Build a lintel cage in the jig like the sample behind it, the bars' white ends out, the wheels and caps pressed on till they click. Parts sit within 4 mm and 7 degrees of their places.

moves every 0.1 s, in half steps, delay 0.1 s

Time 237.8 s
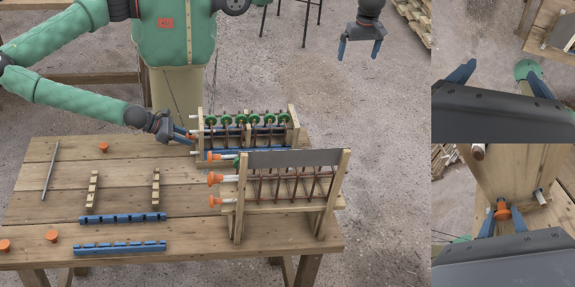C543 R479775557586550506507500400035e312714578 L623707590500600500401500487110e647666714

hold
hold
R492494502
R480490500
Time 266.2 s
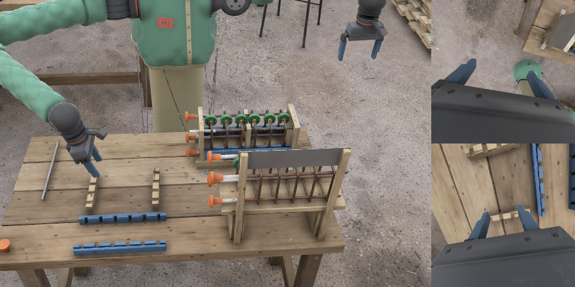C543 R406756498524597503508501400060e303687586 L623707590500600500401500487110e647666714

R415508428497500532500
R417506426495500532500
R417506428495500530500
R415506426497500530500e549490461
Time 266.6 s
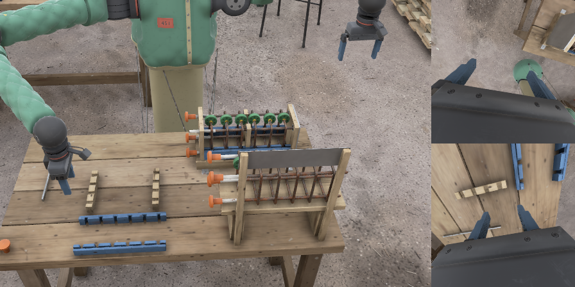C543 R388758481501600501508501400060e309684581 L623707590500600500401500487110e647666714

R413504424497500532500e553488461
R415504424495500532500e557490459
R415504426495500532500e559500457
R417502428497500532500e563506457
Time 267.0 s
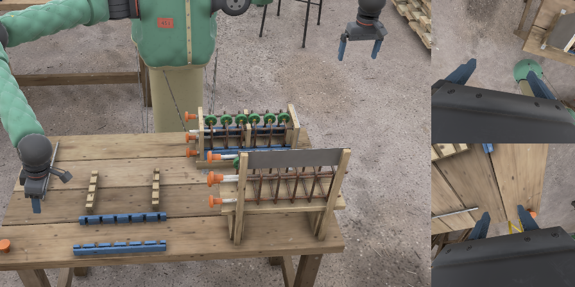C543 R369760465479598499508501400060e318681575 L623707590500600500401500487110e647666714

R419506429497500530500
R423512431497498528500
R437520443496498524500
R451532457496500520500
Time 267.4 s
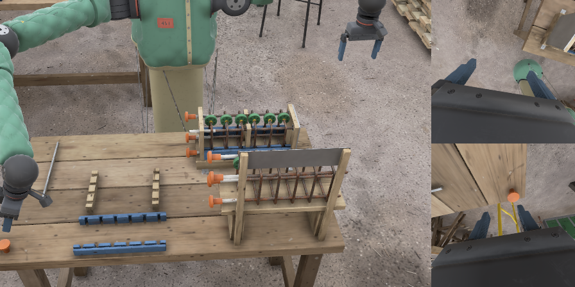C543 R352762449459591498508501400060e328682568 L623707590500600500401500487110e647666715

R469534473496500514500
R484528486
R490518494498498504500
R494508498
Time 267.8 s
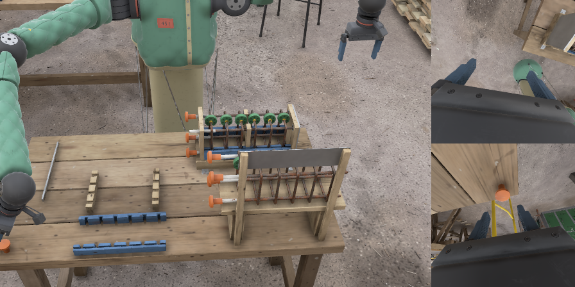C543 R346768444451587497507501400060e335687563 L623707590500600500401500487110e647666715

R498502500
hold
hold
hold
R498508502
